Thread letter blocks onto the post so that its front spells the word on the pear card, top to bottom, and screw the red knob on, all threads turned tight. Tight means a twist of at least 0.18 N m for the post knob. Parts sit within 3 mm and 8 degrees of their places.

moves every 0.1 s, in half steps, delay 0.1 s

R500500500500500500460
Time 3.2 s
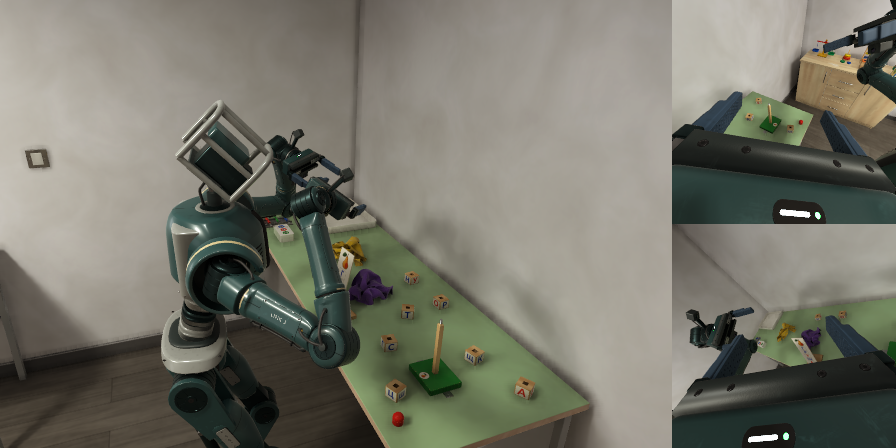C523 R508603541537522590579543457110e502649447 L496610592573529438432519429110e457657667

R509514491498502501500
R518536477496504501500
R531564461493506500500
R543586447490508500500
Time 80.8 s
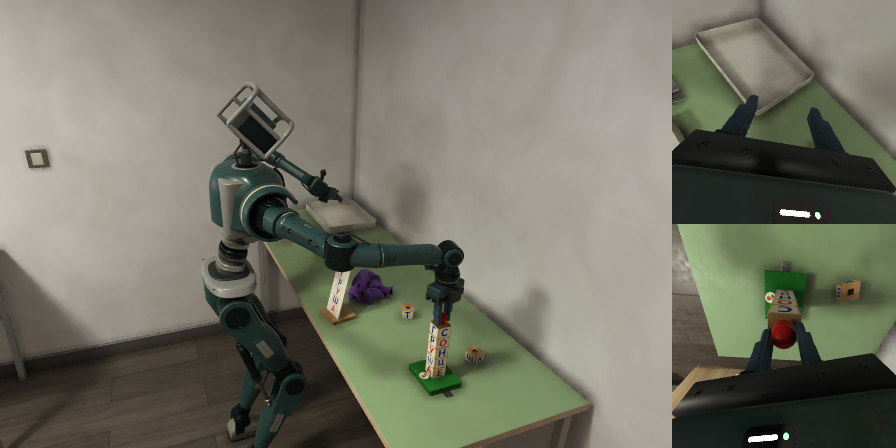C523 R581701545500600500584501554031e507642536 L501699795536557574590500456070e417635776

R500498500499620498500
R502498499500618497500
R502498499500618497492
R502498499499618498500
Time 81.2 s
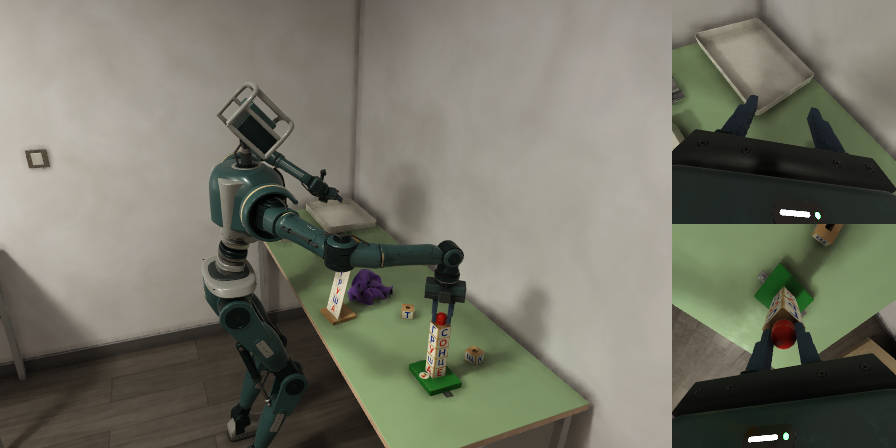C523 R581701545499600500595500468031e507643536 L501699795536557574590500455070e417635776

R502498499499618498500
R503498498499620498500
R503498498499620498500
R503498498498618497500e500492497
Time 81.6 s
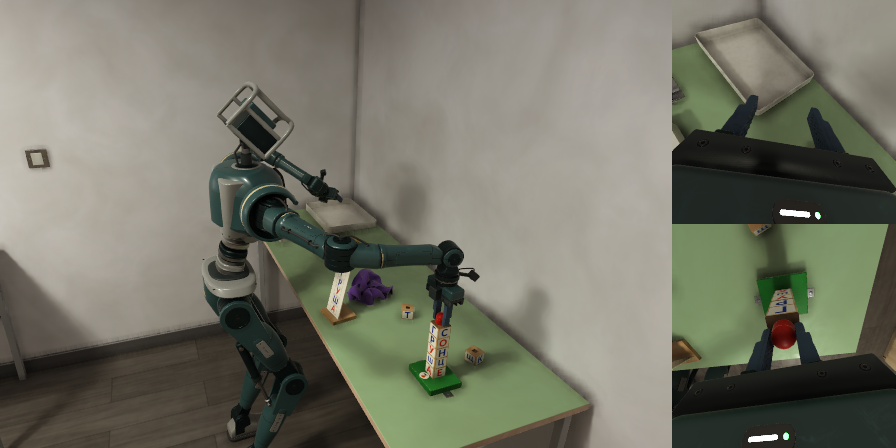C523 R581701545499600500535501406031e507643536 L501699795536557574590500455070e417635776

R503498498498618497500
R505498497497620500500
R505498497497618500500
R504498495497618500500
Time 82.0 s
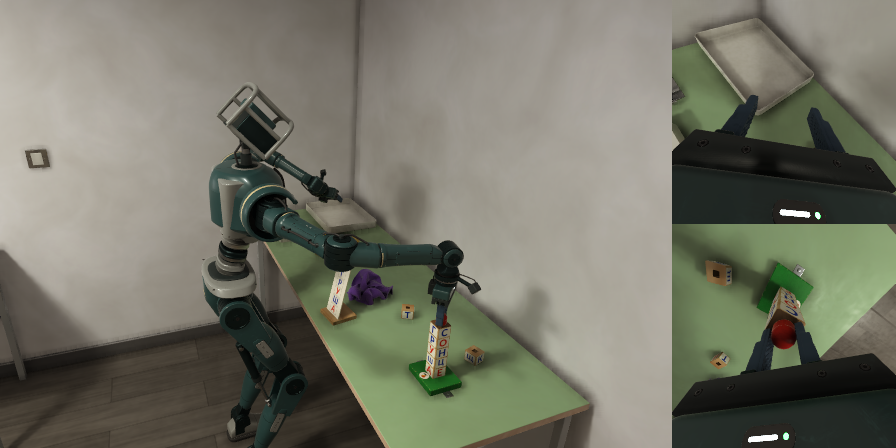C523 R581701545499600501449500414031e507642536 L501699795536557574590500455070e417635776

R504498495497620500500
R504498495497620500500
R504498495497618500500
R503498493497618500500
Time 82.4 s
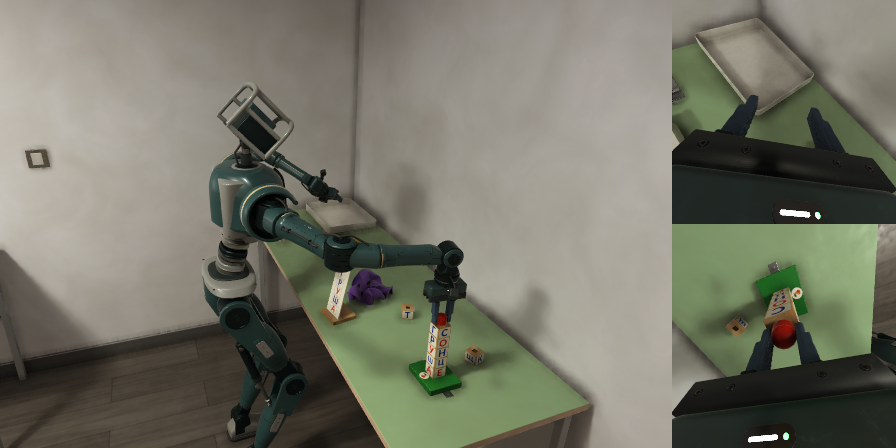C523 R581701545500600501401500485031e507643536 L501699795536557574590500456070e417635776

R501498494497618500500
R501498494497618500500
R501498494498620501500e501494502
R501498494498612501500
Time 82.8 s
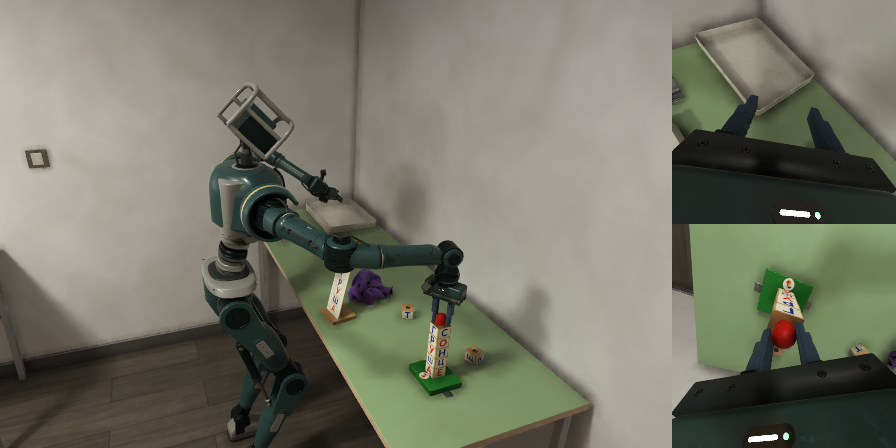C523 R582701545500600500426500567031e506643536 L501699795536557574590500456070e417635776

R499498496498570501500
hold
hold
hold
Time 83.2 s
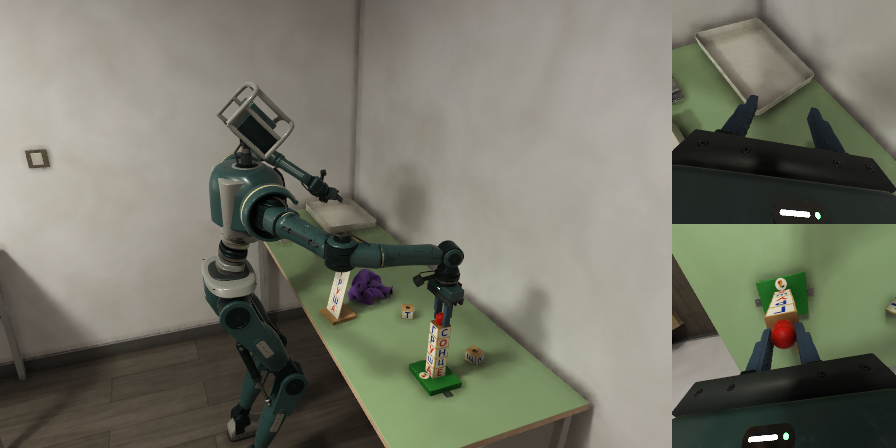C523 R582701545500600500460500592031e507643536 L501699795536557574590500456070e418635776

R499496496500452500510
R499496496500402500500
R499498498498382501500
R500502500498382501500
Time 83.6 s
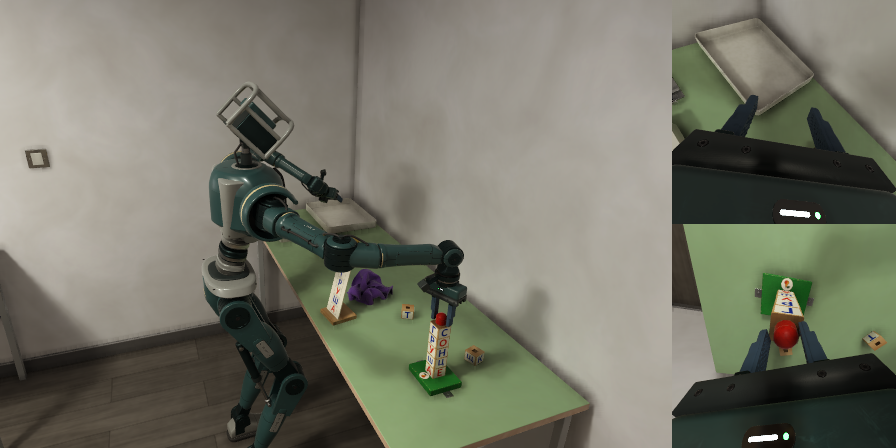C523 R581701544500600500423500564041e506643536 L501699795536557574590500455070e418635776

R501502502500382500500
R500500500500382500500
R500500500500380500500
R500500500500382500500
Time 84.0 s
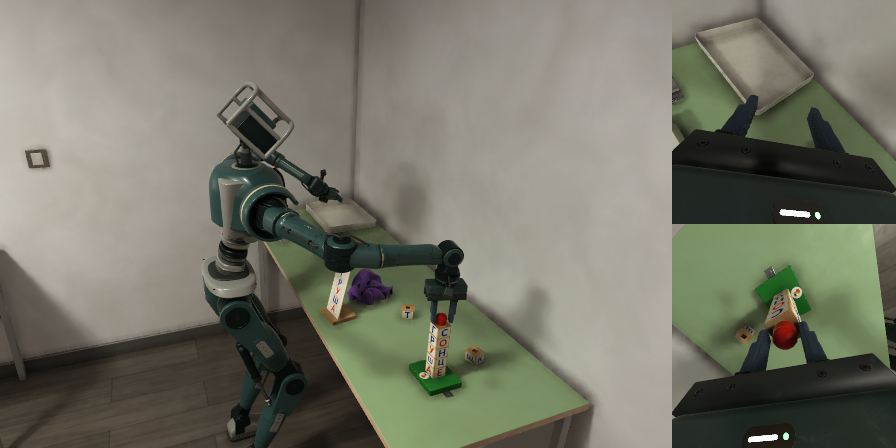C523 R582701545500600500402500481041e507643536 L501699795536557574590500455070e418635776

R500500500500382500500e502492499
R500500500500382500500
R500498500500382500500
R500500500500382500500
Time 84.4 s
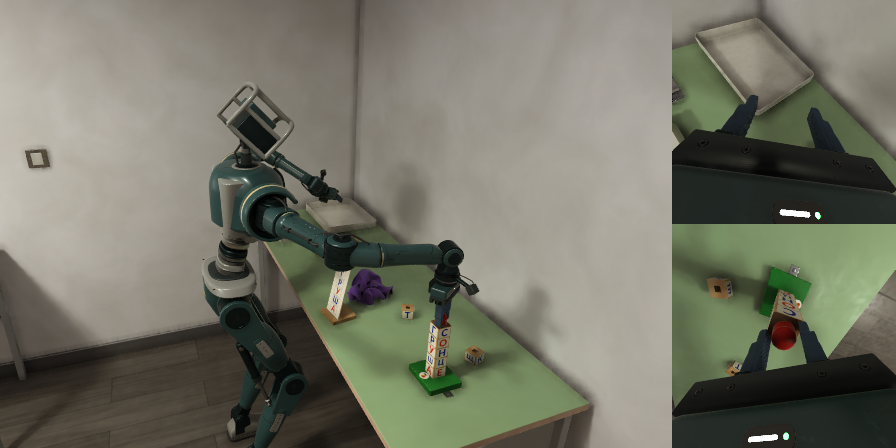C523 R582701545500600500453500412041e507642536 L501699795536557574590500455070e418635776

R500500500500382500500
R500500500500382500500
R500500500498380501500
R500500500498382501500
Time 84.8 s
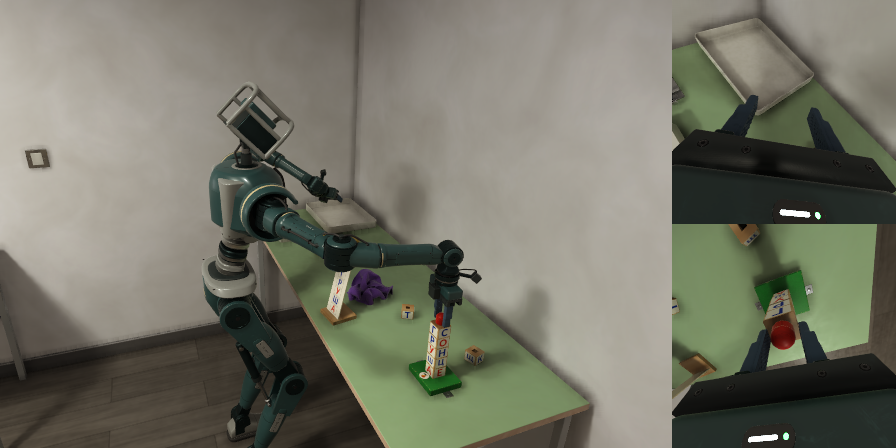C523 R582701545500600500539500408041e506643536 L501699795536557574590500455070e418635776

R500498500501382502500
R500498500501382502500
R500500500500382500500
R500500500500382500500
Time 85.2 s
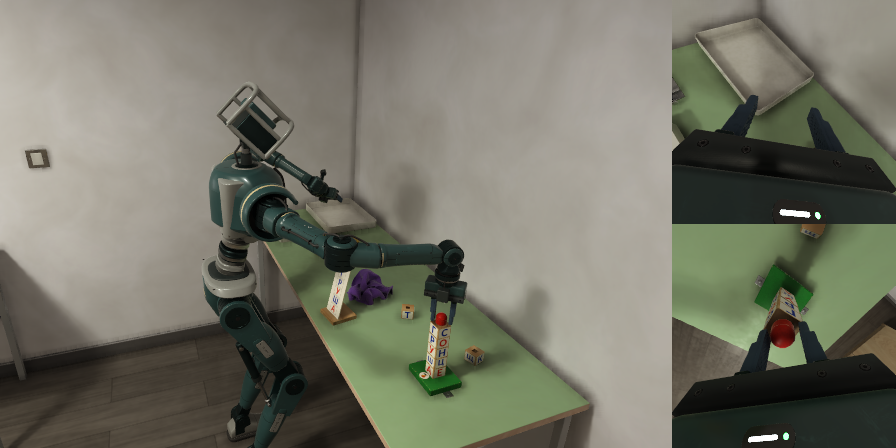C523 R582700545500600500596500473041e507643536 L501699795536557574590500455070e418635776

R499500498500382500500e502496499
R500500500500382500500
R500500500500382500500
R500500500500382503500
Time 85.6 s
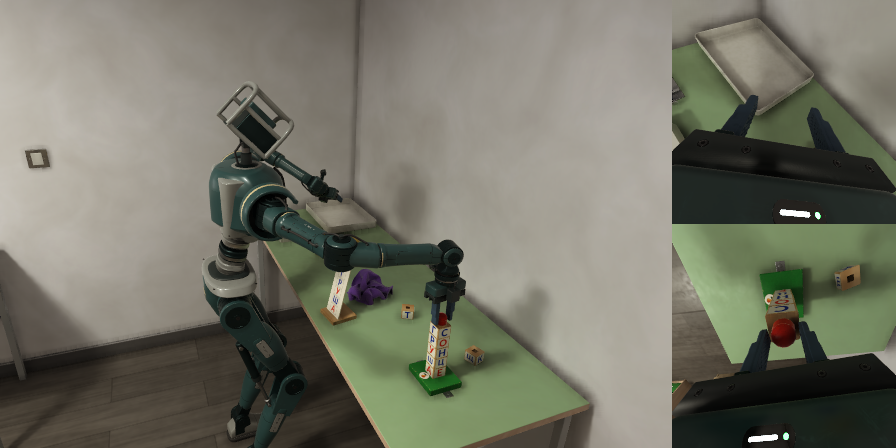C523 R582700545501600500582500557041e506642536 L501699795536557574590500456070e418635776

R500500500500382503500
R500500500500398500484
R500500500500480500500
R500500500500568500500
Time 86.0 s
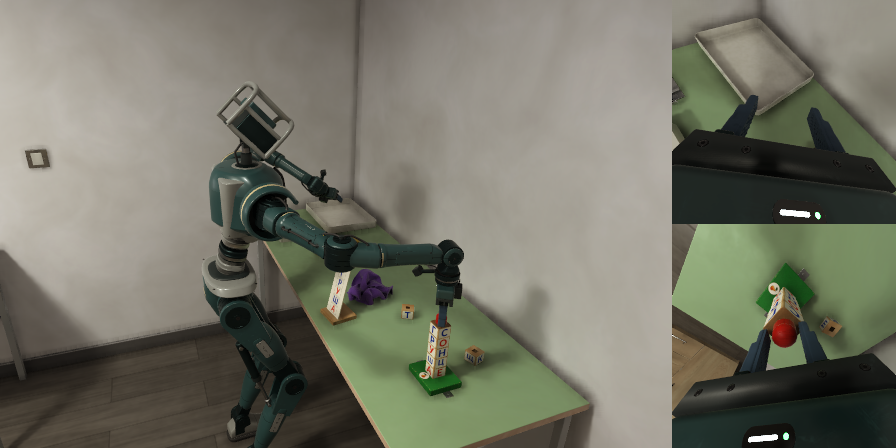C523 R582700545500600500522500598036e507643536 L501699795536557574590500455070e418635776

R500500497500610500500e499492498
R500500497499618498500
R500500497499618498500
R502500499499618498500
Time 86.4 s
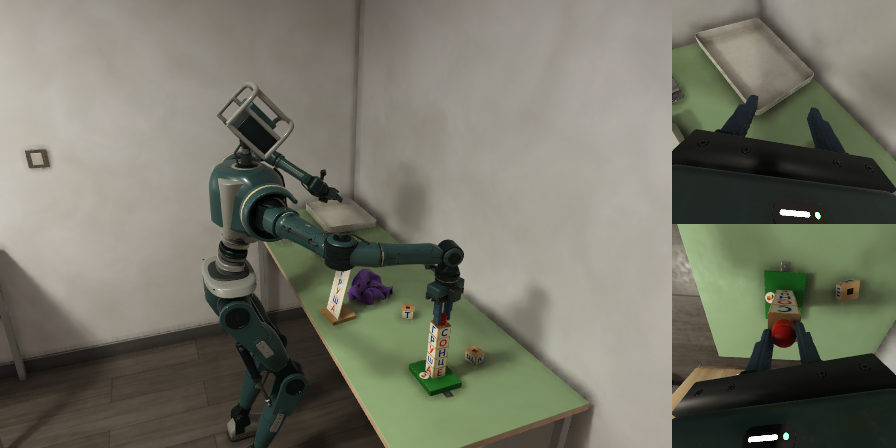C523 R581700545500600500585500553031e507642536 L501699795536557574590500455070e417635776

R502500499500620500490
R502500499499618498500
R502500499499618498500
R502500499499620498500
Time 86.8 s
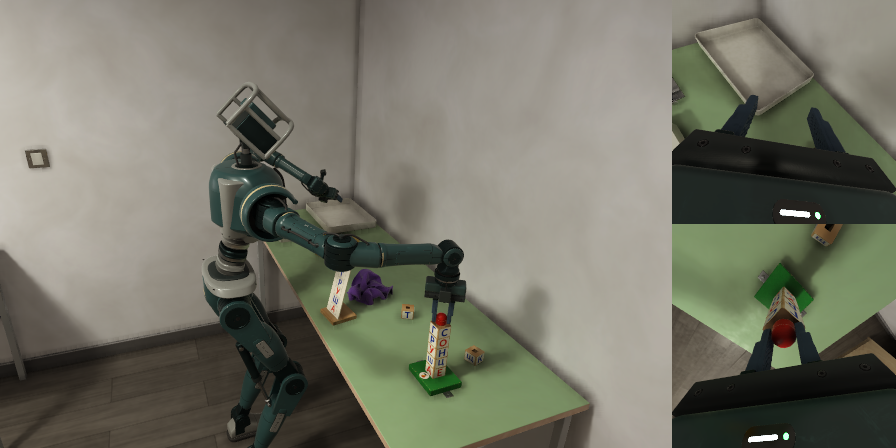C523 R581701545499600500595500468031e507642536 L501699795536557574590500455070e417635776

R502500499499620498500
R503500498499618498500
R503500498499618498500
R503500498499618498500
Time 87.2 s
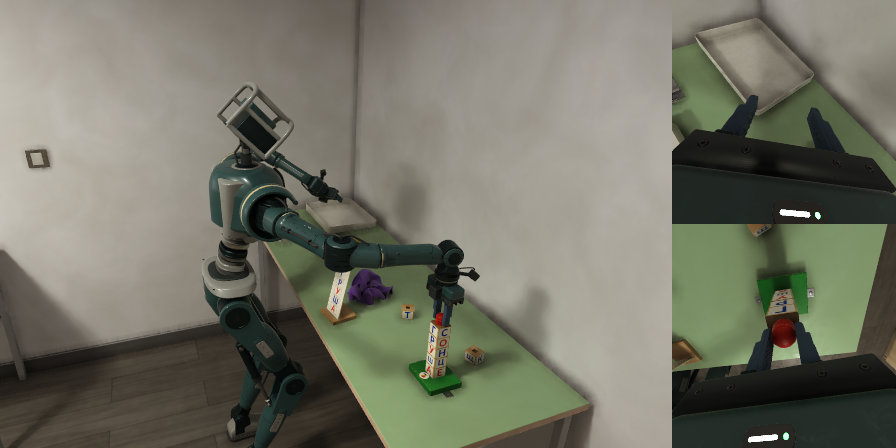C523 R581701545499600500534501406031e507643536 L501699795536557574590500455070e417635776

R503500498497618500500e500492500
R503500498497618500500
R502498496497618500500
R502498496497618500500
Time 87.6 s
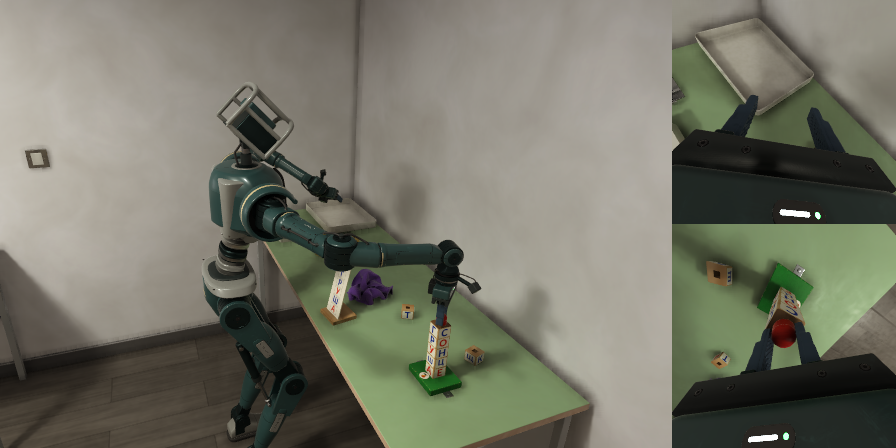C523 R581701545500600501449500414031e507642536 L501699795536557574590500456070e417635776

R502498496497620500500
R502498496497618500500
R502498496497618500500
R502498496497620500500
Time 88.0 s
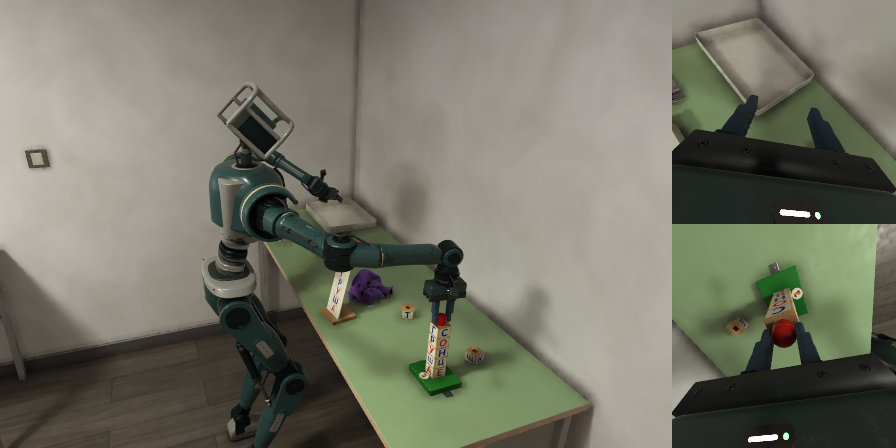C523 R581701545500600500401500485031e506643536 L501699795536557574590500456070e417635776

R502498496498618501500
R502498496500618500500
R501498494499618498500
R501498494500612500500
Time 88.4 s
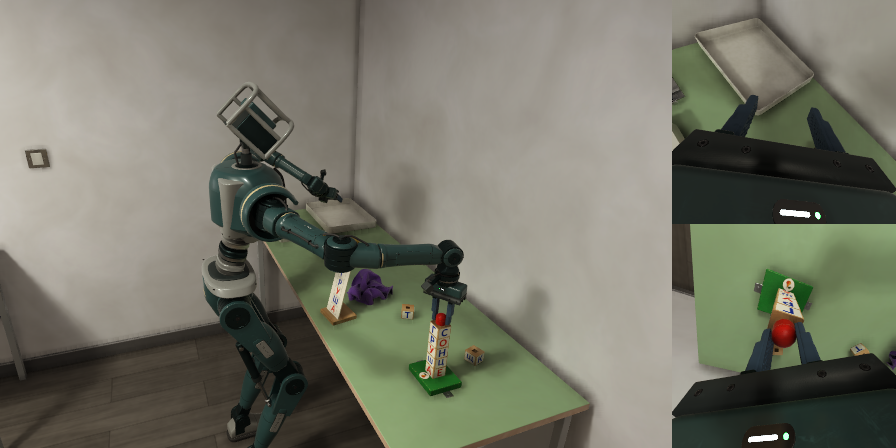C523 R581701545500600500426500567031e507643536 L501699795536557574590500455070e417635776

R499498496500570500500e499492498
R500498497500524500500
hold
hold
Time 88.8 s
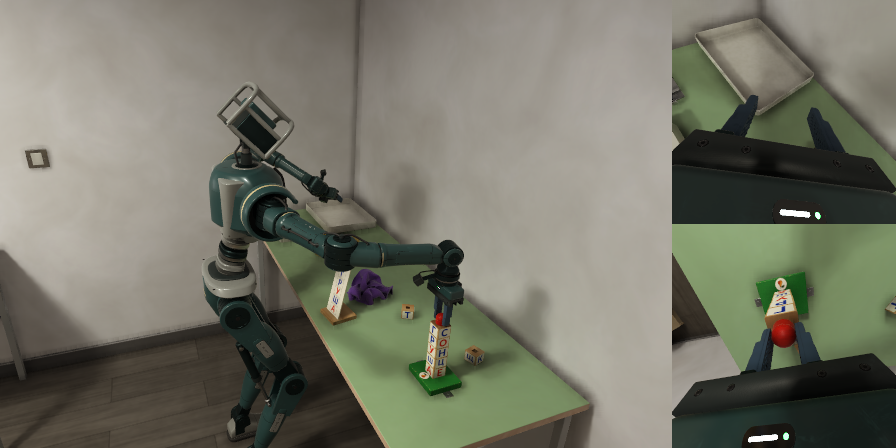C523 R582701545500600500460500592031e507642536 L501699795536557574590500455070e418635776

R499498496500452500510
R499498496500402500509
R500500500500382500500
R501500502498380501500
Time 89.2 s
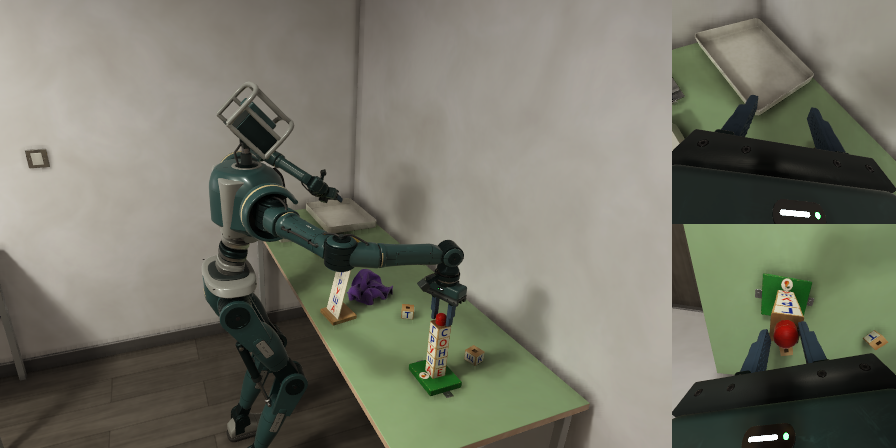C523 R581700544500600500424500564040e506642536 L501699795536557574590500455070e418635776

R501500502500380500500
R500500500500382500500
R499500498500384500500
R500500500500382500500
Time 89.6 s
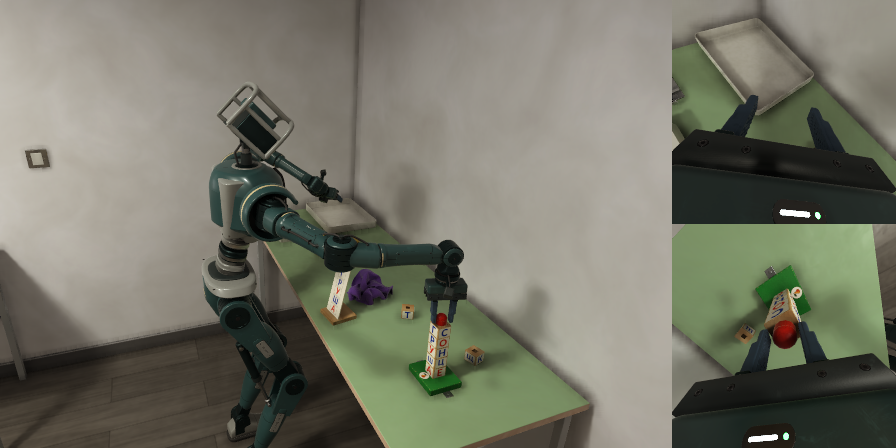C523 R582700545500600500402500480040e507643536 L501699795536557574590500455070e418635776

R500500500500382500500
R500500500500382500500
R500500500500382500500
R500502500498382501500e500494500
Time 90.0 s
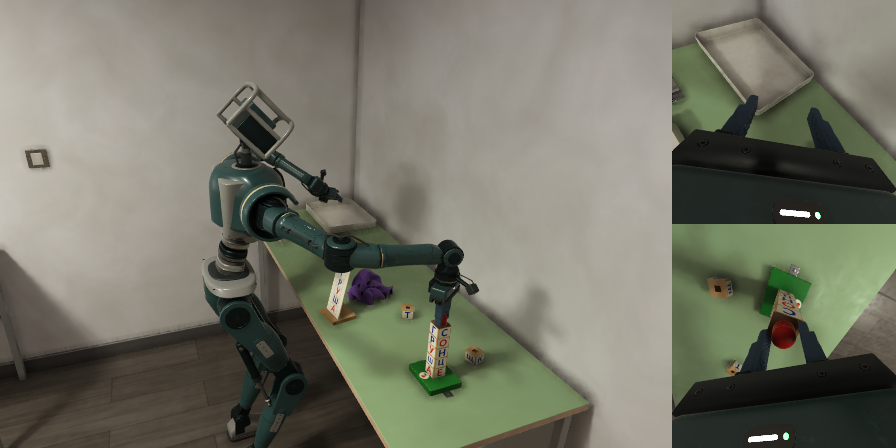C523 R582700545500600500453500412040e506643536 L501699795536557574590500455070e418635776

R500502500498382501500
R500500500501382502500
R500500500501382502500
R500500500500382500500
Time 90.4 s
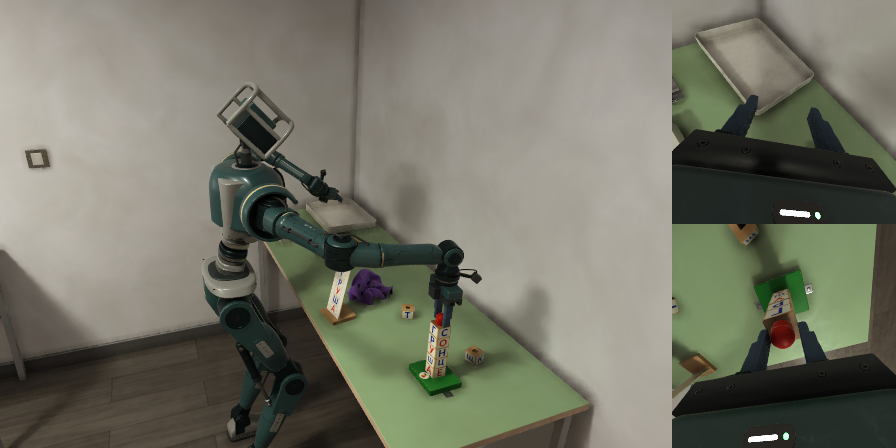C523 R581701544500600500539500408040e507642536 L501699795536557574590500455070e418635776

R500500500500382500500
R500500500500382500500
R500500500501382502500
R500500500501382502500
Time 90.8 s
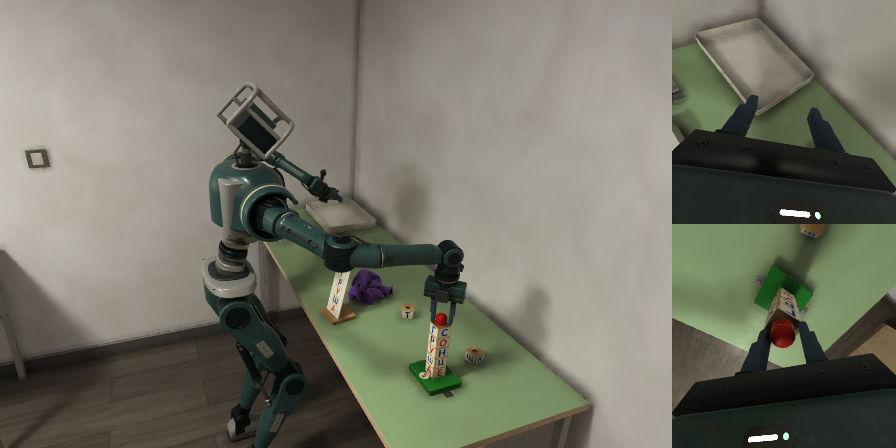C523 R582701545500600500596500472040e507643536 L501699795536557574590500455070e418635776

R500500500500382500500
R500500500500382500500e499492498
R500500500500382500500
R500500500500382500500
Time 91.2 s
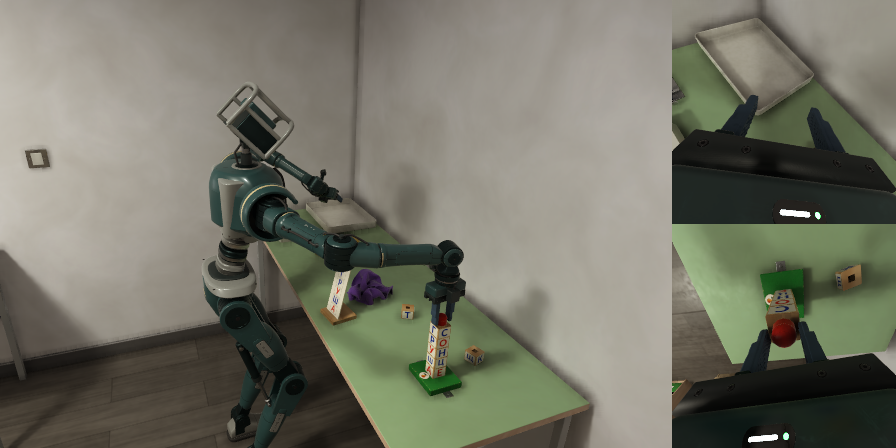C523 R581701545500600500582500557040e507642536 L501699795536557574590500456070e418635776

R500500500500382500500
R500500500500398500484
R500500500500480500500
R500500500500568500500
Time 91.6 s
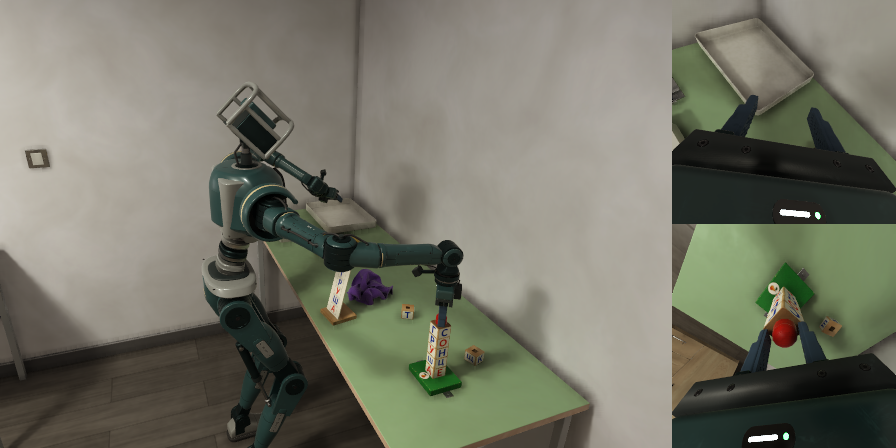C523 R581701545501600500522500598035e506642536 L501699795536557574590500456070e418635776

R500500497498610501500
R500500497500618500500
R500500497500620500500
R500500497500620500490
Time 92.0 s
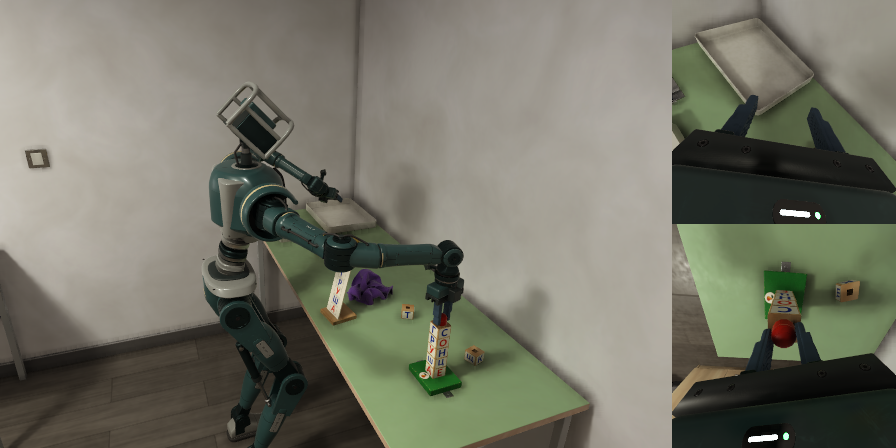C523 R581701545500600500584500553031e507643536 L501699795536557574590500455070e418635776

R502500499500620500500
R502500499500618500500e500494500
R502500499499620498500
R502500499499620498500
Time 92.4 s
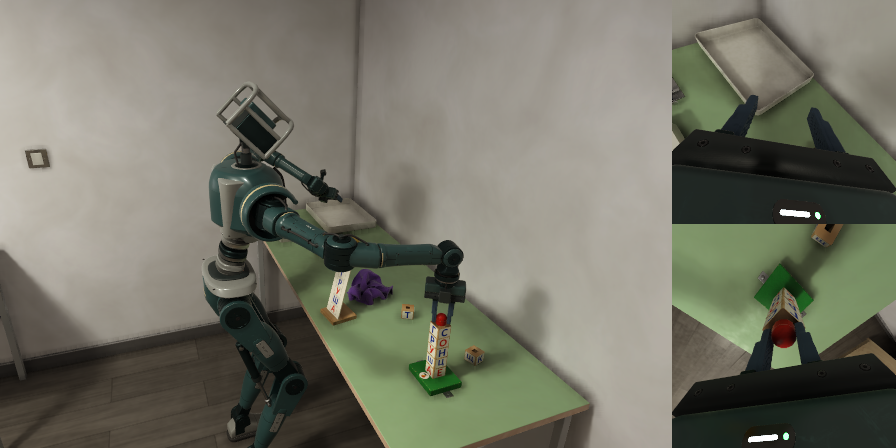C523 R581701545500600500595500468031e507643536 L501699795536557574590500455070e418635776

R502500499500620500500
R503500498500618500500
R503500498499618498500
R503500498497620500500
